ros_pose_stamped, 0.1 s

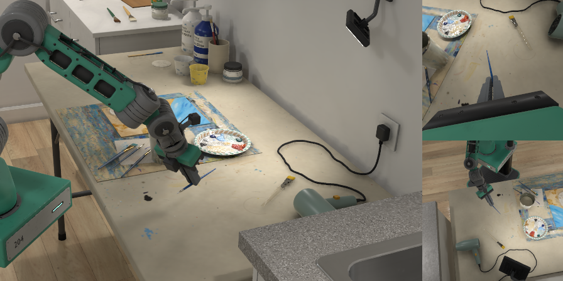R 457 328 80, 14 51 -85, 97 -25 0, 6. Camera 1043 -1146 994, -31 84 -45, 93 36 4
pose: {position: {x: 0.4568, y: 0.3283, z: 0.0804}, orientation: {x: -0.759, y: -0.590, z: -0.219, w: 0.167}}
gripper: {position: 0.0055}

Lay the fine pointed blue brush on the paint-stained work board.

pose: {position: {x: 0.4086, y: 0.3552, z: 0.1034}, orientation: {x: -0.785, y: -0.557, z: -0.221, w: 0.159}}
gripper: {position: 0.0065}
